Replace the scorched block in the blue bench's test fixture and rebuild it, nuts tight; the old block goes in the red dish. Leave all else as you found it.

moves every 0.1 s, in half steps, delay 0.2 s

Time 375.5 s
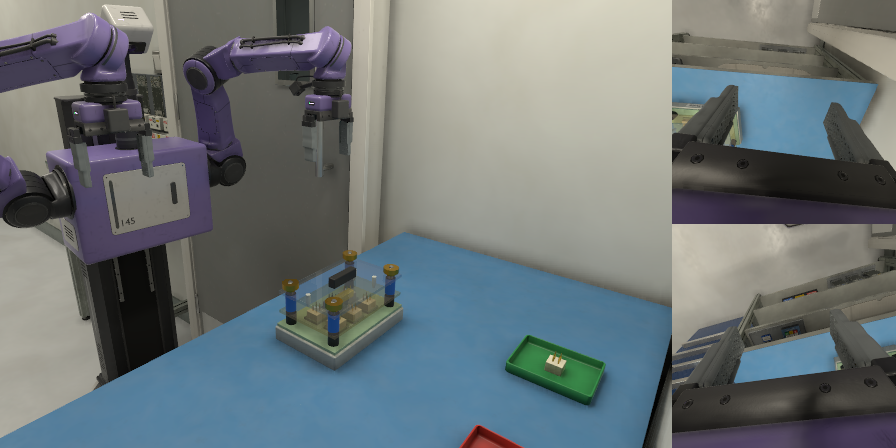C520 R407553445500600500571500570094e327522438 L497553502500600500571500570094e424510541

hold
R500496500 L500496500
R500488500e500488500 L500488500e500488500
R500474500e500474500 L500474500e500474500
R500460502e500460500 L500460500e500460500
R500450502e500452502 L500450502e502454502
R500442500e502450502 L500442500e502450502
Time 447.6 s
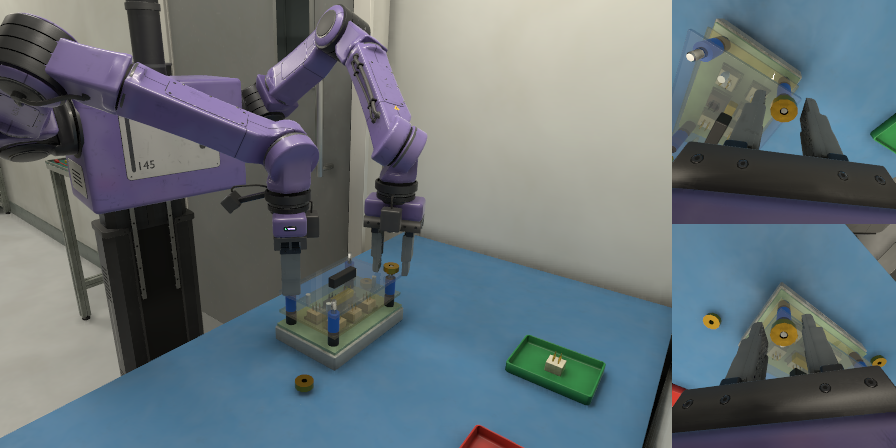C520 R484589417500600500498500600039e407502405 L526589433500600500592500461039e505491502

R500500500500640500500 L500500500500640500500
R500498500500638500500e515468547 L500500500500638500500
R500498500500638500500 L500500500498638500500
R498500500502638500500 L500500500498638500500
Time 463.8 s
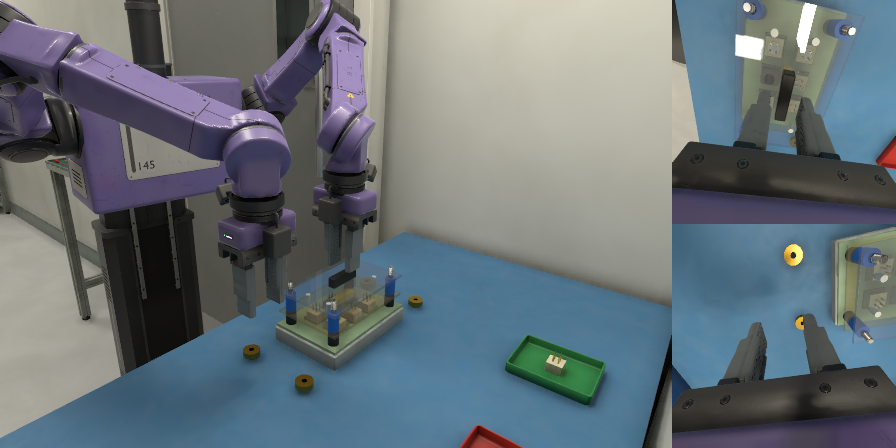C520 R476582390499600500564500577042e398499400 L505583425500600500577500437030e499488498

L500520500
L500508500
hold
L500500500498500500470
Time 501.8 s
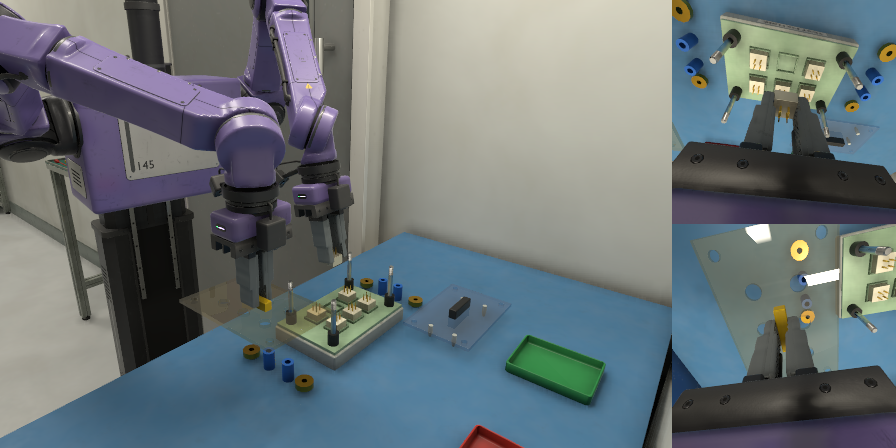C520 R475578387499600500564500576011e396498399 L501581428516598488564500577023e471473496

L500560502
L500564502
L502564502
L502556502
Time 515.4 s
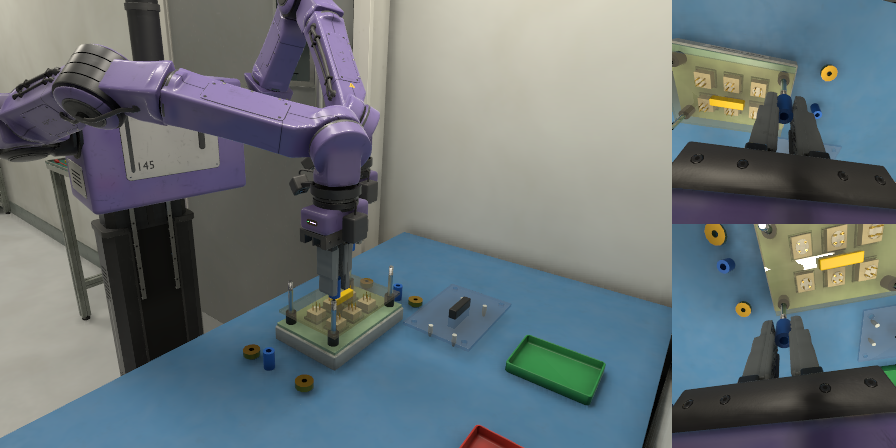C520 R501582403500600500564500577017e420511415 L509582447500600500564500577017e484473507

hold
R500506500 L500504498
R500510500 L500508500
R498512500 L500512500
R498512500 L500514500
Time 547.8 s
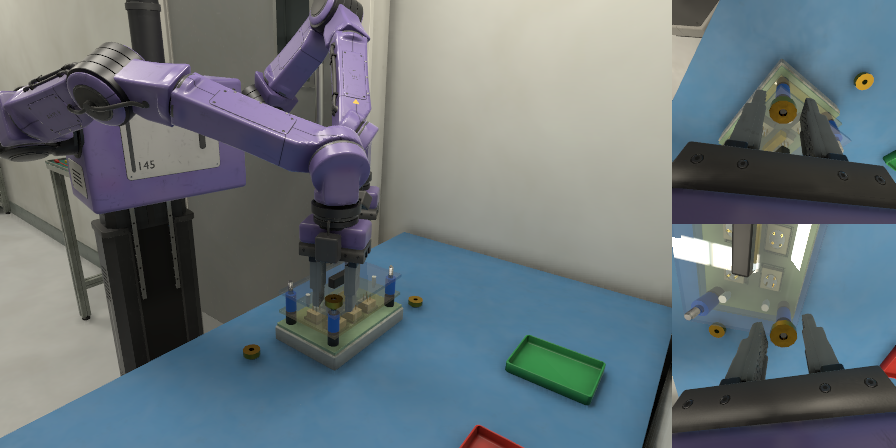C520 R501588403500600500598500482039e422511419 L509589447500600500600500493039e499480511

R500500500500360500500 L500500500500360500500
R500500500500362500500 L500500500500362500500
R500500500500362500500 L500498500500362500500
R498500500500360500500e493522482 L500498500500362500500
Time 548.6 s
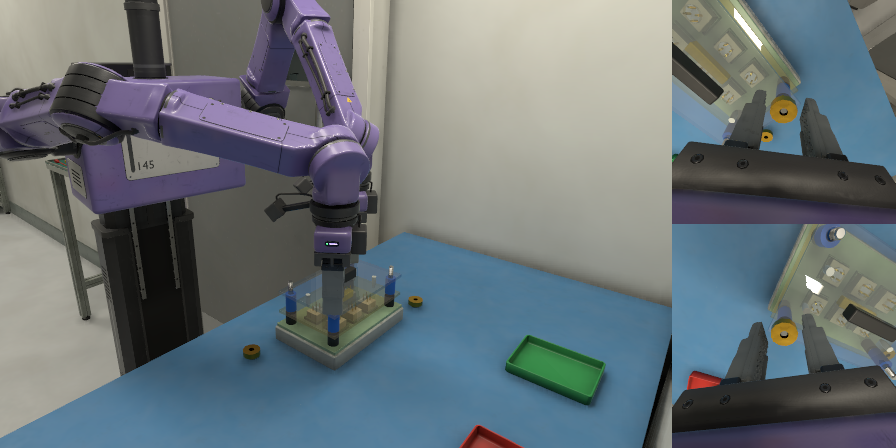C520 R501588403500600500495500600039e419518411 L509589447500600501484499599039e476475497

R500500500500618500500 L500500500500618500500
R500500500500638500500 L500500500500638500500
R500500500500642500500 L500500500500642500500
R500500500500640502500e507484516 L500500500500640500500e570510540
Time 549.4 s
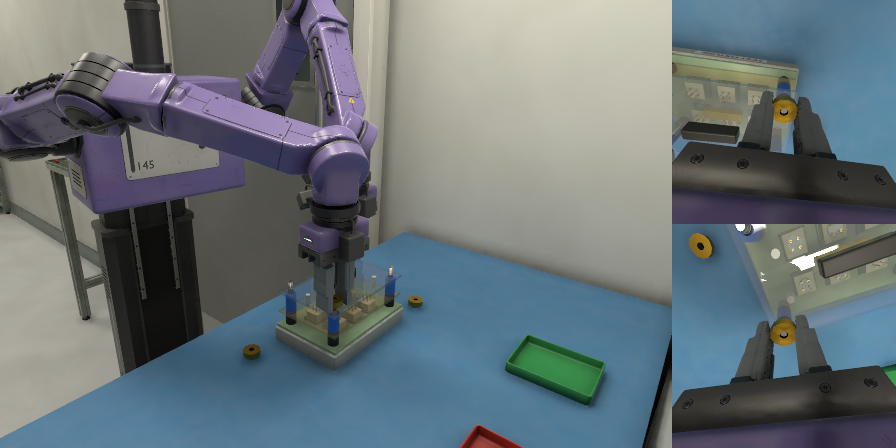C520 R501588402500600500581500558026e421514415 L509589447501600500575500566025e489476505

R500500500500638500500 L498500500500640500500
R500500500500622500513 L500500500500622500514
R500500500500540500500 L500500500500540500500
R500500500500446500500 L498500500500446500500e481488487
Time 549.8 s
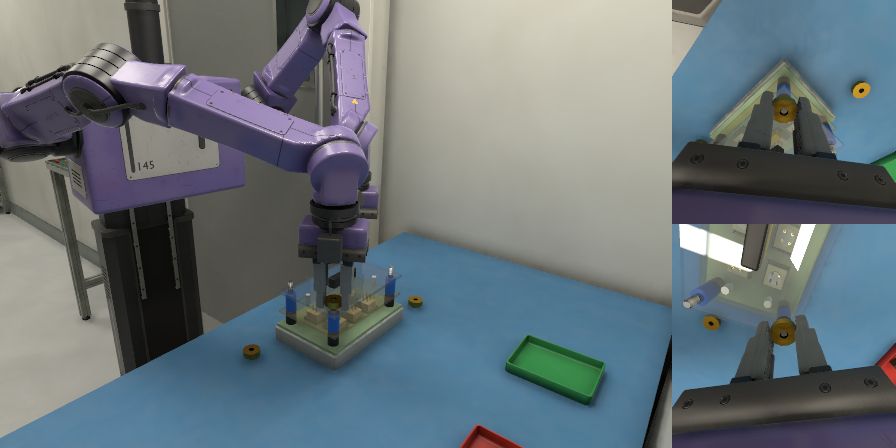C520 R501588402500600500596500472026e422511419 L509589447500600500598500482025e500481512

R498500500500382500500 L498500500502382500500
R498500498500364500500e492518475 L498498498500362500500
R498498498500362500500 L500498500500360500500
R500500500500360500500 L500498500500360500500
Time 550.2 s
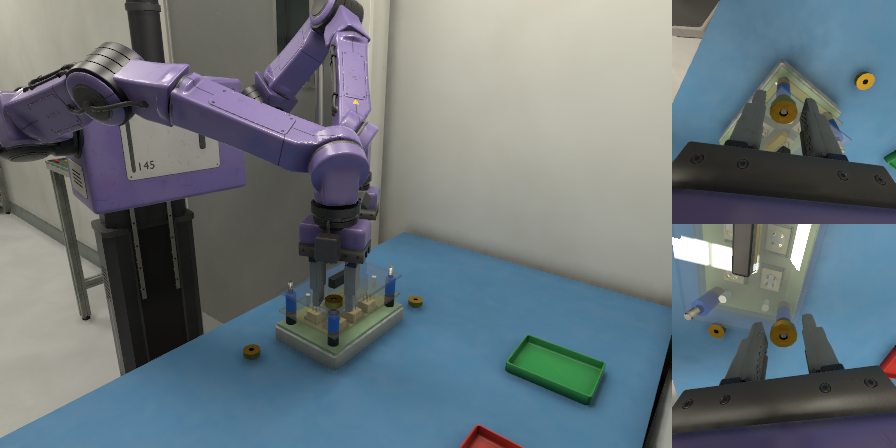C520 R502588403500600500598500482039e422511419 L509589447500600500600500492039e499480511

R500500502500360500500 L500500500500360500500
R500500500500360500500e493520482 L500500500500360500500
R500500500500360500500 L500500500500362500500
R500500500500360500500 L500500500500362500500
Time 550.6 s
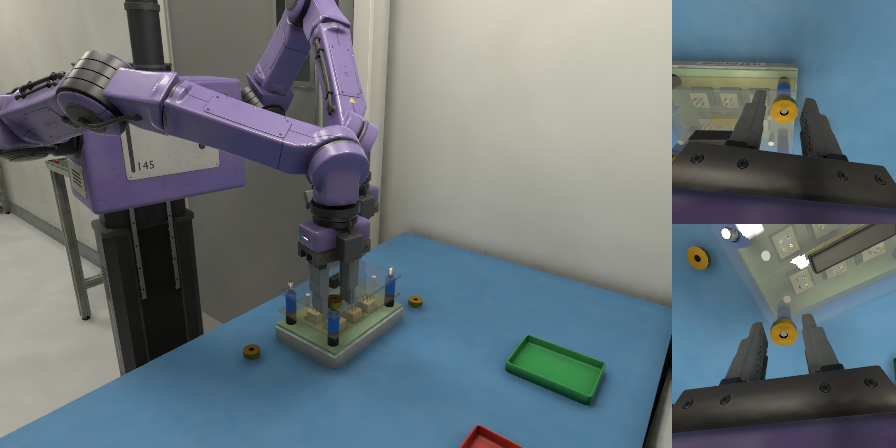C520 R501588403500600500575500566039e421514415 L509589447500600500567500574039e487475504

R500500500500362500500e495522486 L500500500500362500500e446500469
R500500500500378500461 L500500500500378500461
R500500498498460500500 L500500500500462500500
R500500500498554500500 L500500500500554500500
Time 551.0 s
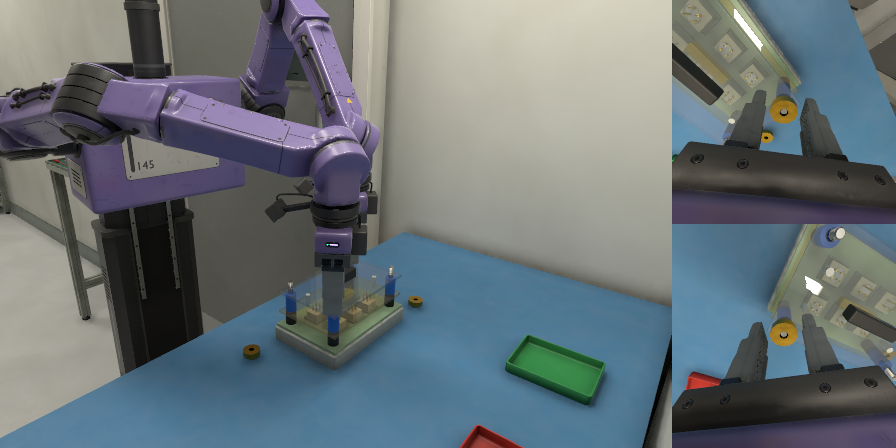C520 R501588403500600501495499600039e420518412 L509589447500600501484499599039e476475497

R500500500498618500500e503486508 L500500500500618500500
R500500500500638500500 L500500500500638500500
R500500500500640500500 L500500500500640500500
R500500500500640500500 L500500500500640500500
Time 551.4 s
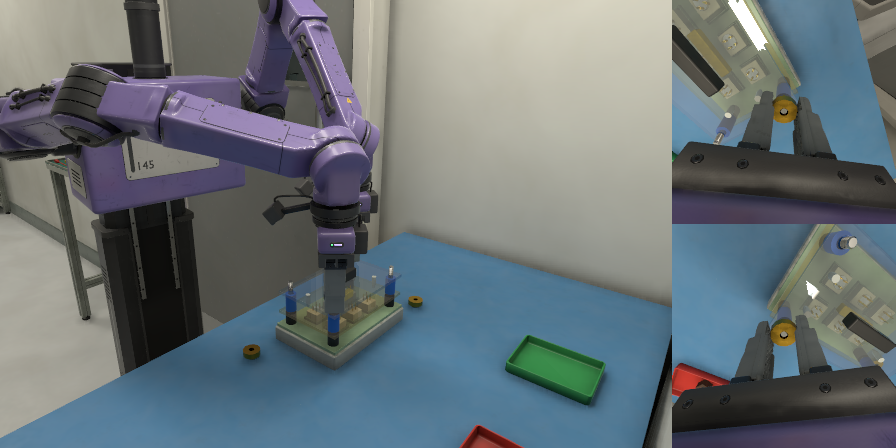C520 R501588403500600500505500600027e420517412 L509589447500600501494500600025e477475498

R500500500500640500500 L500500500500640500500e568514540
R500500500500640500500 L500500500500640500500
R500500500500640500500e507486516 L500500500500638500500
R500500500500640500500 L500500500500638500500
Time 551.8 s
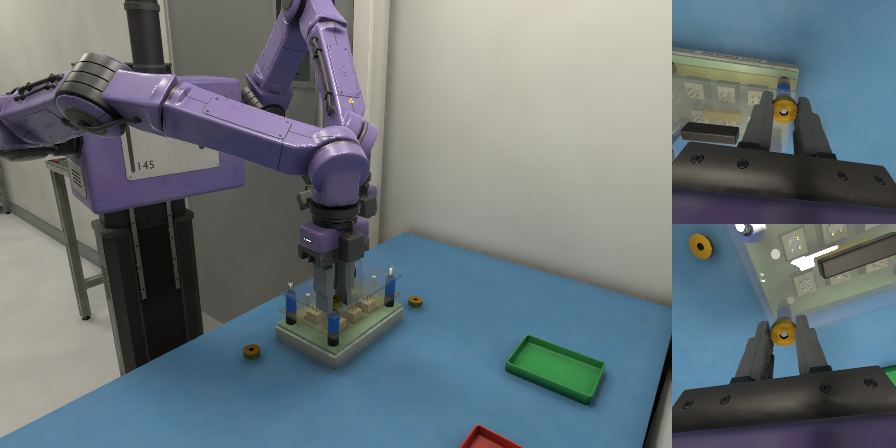C520 R501588403500600500581500558027e421514415 L509589447501600500575499566025e488476505

R500500500500640500500 L498500500500638500500
R500500500500622500512 L500500500500622500514
R500500500500540500500 L500500500500540500500
R500498500500446500500e497508488 L500500500500446500500e481488487
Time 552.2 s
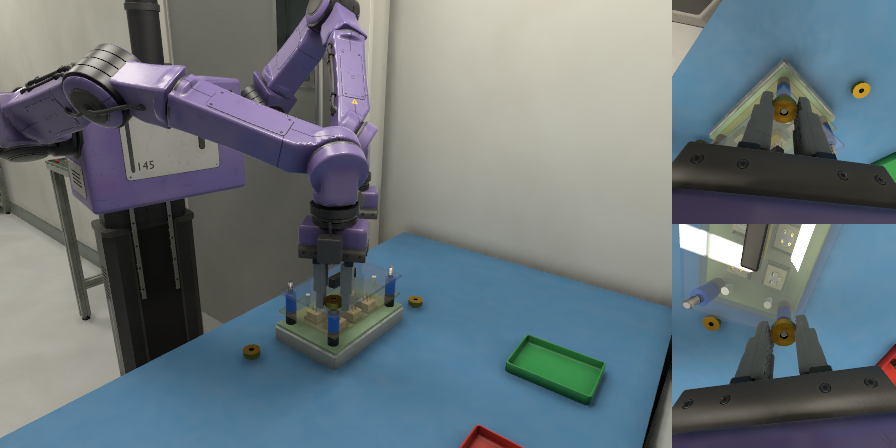C520 R501588403500600500596500472027e422511419 L509589447501600500598499482025e500481512

R498500500500382500500 L498498500500382500500
R498500498500362500500 L496498498500362500500
R498500498500360500500 L498500500500360500500
R500498500500360500500e491518479 L500500500500360500500
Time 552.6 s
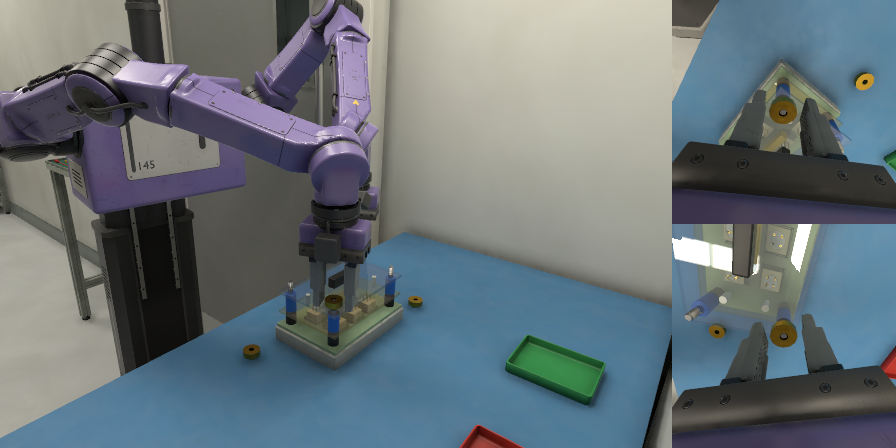C520 R502588403500600500598500482039e422511418 L509589447500600500600500492039e499480511

R500498500500360500500 L502500500500360500500
R500500500500360500500 L500498500500362500500
R500500498500362500500 L500498500500362500500e446492469
R500500500500362500500e493522484 L500498500498362500500
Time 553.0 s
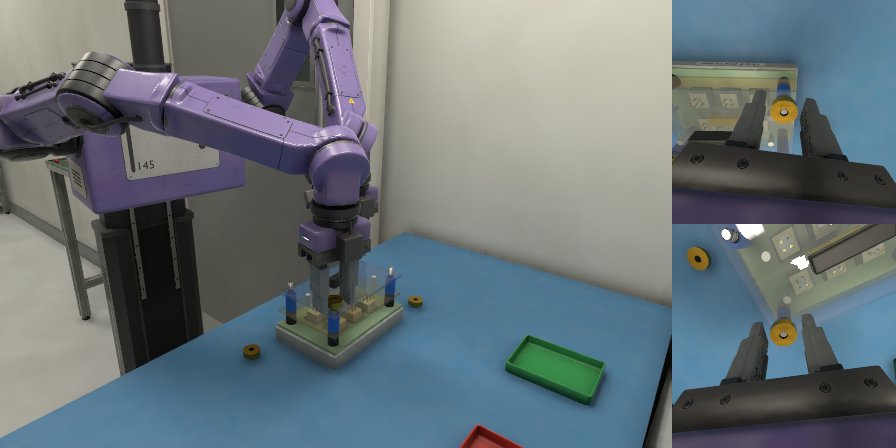C520 R501588403500600500575500566039e421514414 L509589447500600500567499574039e487475503

R500500500500362500500 L500500500498360500500
R500500502500368498500 L500500500500370500500
R500500500500410498500 L500500500500412500500
R500500500500458500500 L500500500500458500500
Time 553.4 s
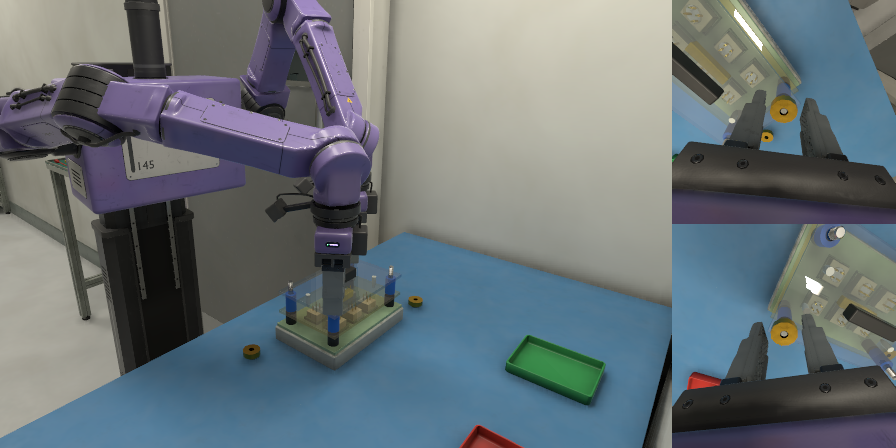C520 R501588402500600500495500600039e420518412 L509589447500600500484500599039e476474497

hold
hold
hold
R498500500500550500461 L498500500500552500461
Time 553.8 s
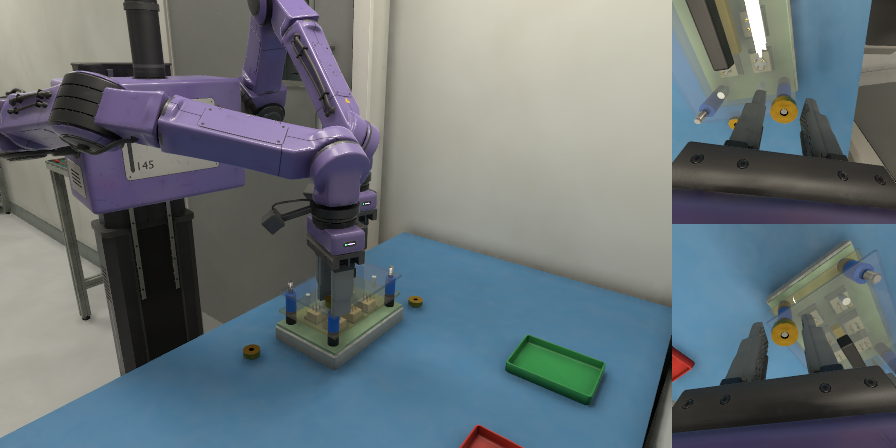C520 R501588402500600500457500590039e419519411 L509589447500600500447500585039e471475494

R498500500500600500500e502488506 L498500500500600500500
R500498500498632500500 L500500500500632500500
R500498500498638500500 L500500500500638500500
R500498500500640500500e505482512 L500500500500640500500
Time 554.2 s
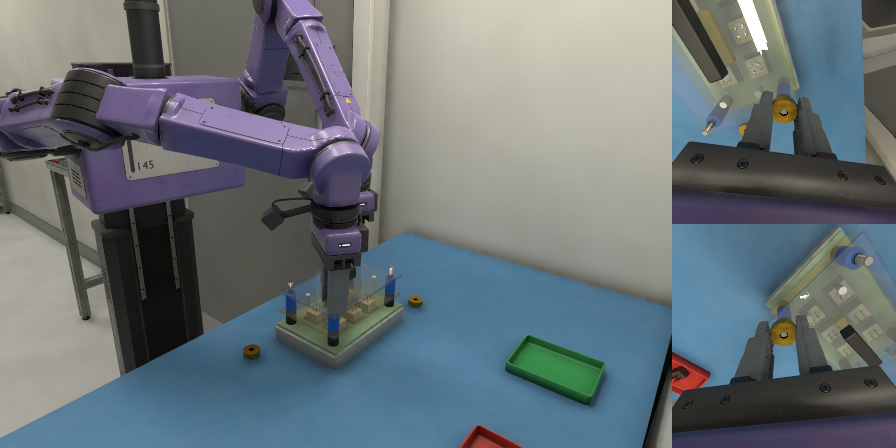C520 R501589403500600500483500599027e420518412 L508589447500600500473500596025e475475496

R500498500500640500500 L500500500500640500500
R500498500500640500500 L500500500500640500500
R500498500500640500500 L500500500500638500500e568520540
R500498500500640500500 L500500500500638500500
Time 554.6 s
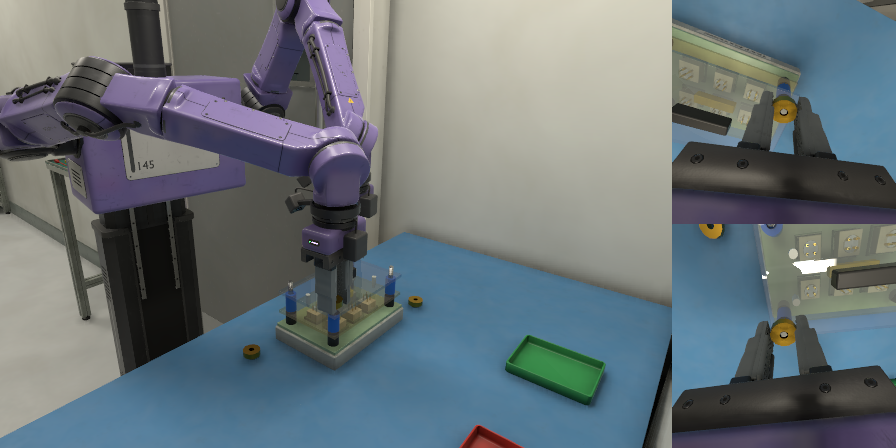C520 R501589402500600500566500575027e420515414 L509589447500600500558500581025e485475503

R500498500500640500500e507486518 L500500498500638500500
R500498500500640500500 L500500498500640500500
R500498500500622500512 L500500498500622500514
R500498500500540500500 L498500498500540500500
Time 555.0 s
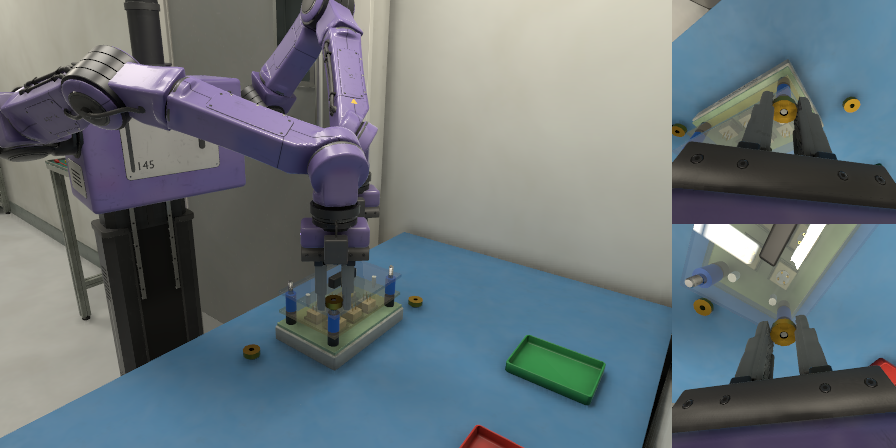C520 R501589402500600500600500494027e422512418 L509589447500600500600500505025e498479510

R500498500500446500500e497508490 L498500500500446500500e481488487
R498502500500382500500 L498500500500382500500
R498500498500362500500 L498500500500362500500
R498500500500360500500 L500500500500360500500
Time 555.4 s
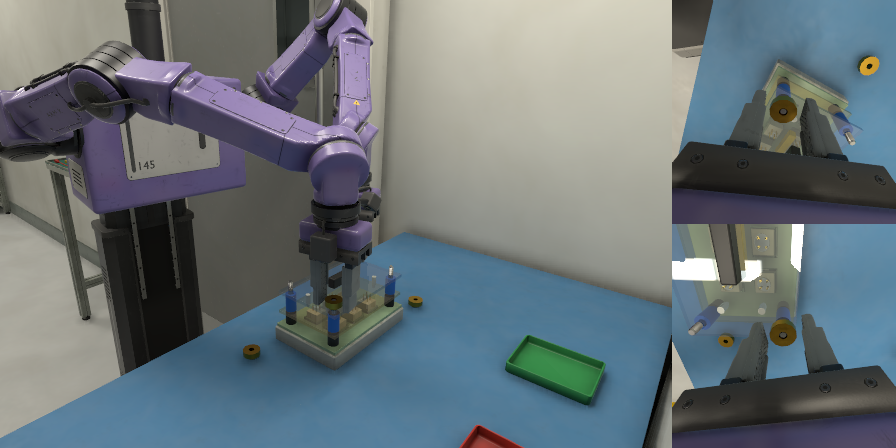C520 R502588403500600500592500462039e422511419 L509589447500600500596500471039e502482512

R500500500500360500500e491518479 L500498500500360500500
R500500500500362500500 L502498500500360500500
R500500500500362500500 L500498500500362500500
R500500500500360500500e493522484 L500500500500362500500
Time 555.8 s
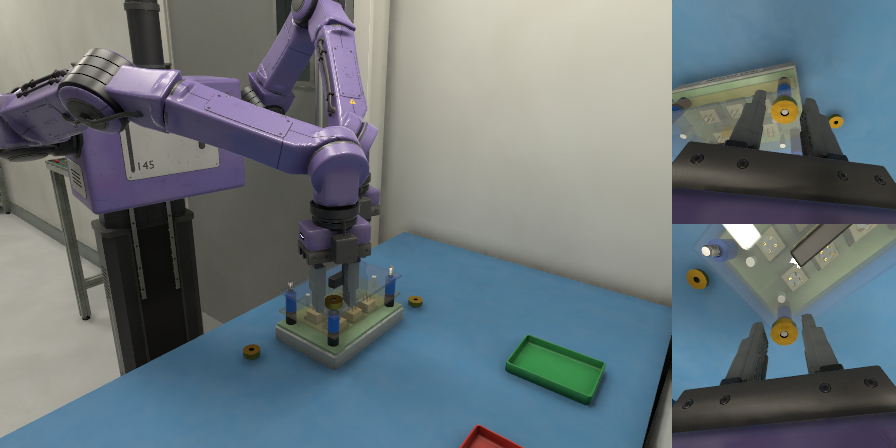C520 R501588403500600500588500548039e421513416 L508589447500600500582500557039e490476505

R500500500500360500500 L500500500500362500500
R500500500500360500500 L500500500500360500500
R500500500498378500461 L500500500500378500461e454502473
R500500500500460500500 L500500500500462500500
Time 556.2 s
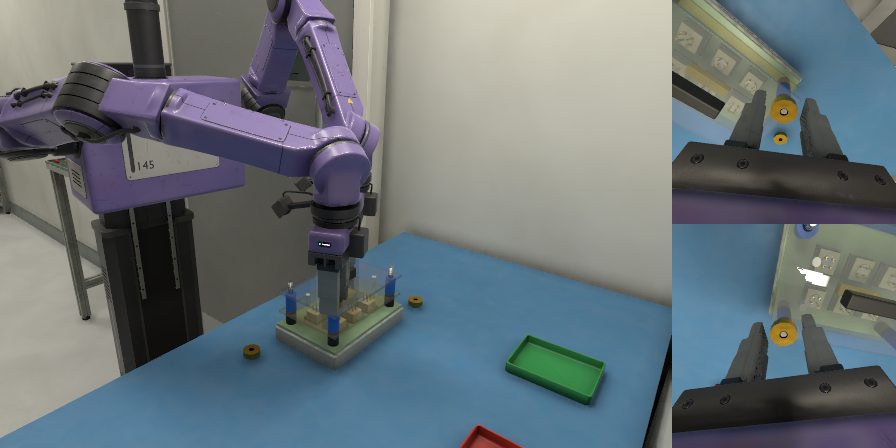C520 R501588403500600501517500598039e420517412 L509589447500600501507499600039e478475498

R500500500500554500500e502494504 L500500500498556500500
R500500500500618500500 L500500500500618500500
R500500500500638500500e503482510 L500500500500636500500
R500500500500640500500 L500500500500640500500
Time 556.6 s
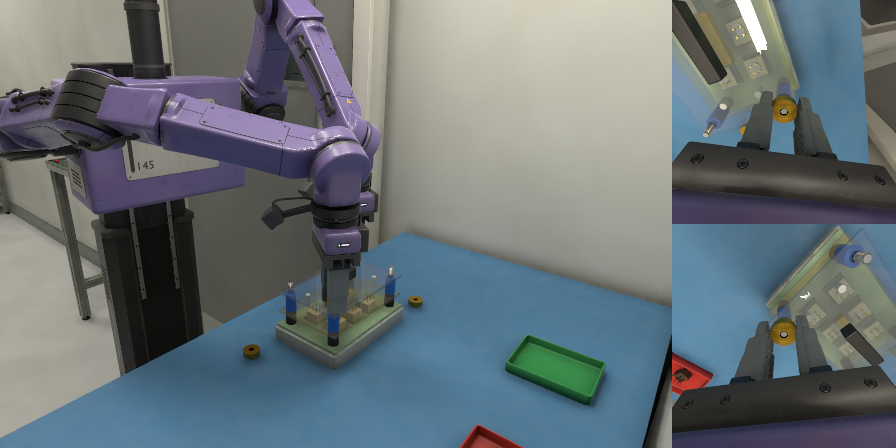C520 R501588403500600500484500599027e420518412 L509589447500600500474500597026e475475496

R500500500500640500500 L500500500500640500500
R500500500500640500500e505484516 L500500500500640500500e567516542
R500500500500640500500 L498500500500638502500
R500500500500640500500 L498500500500638502500
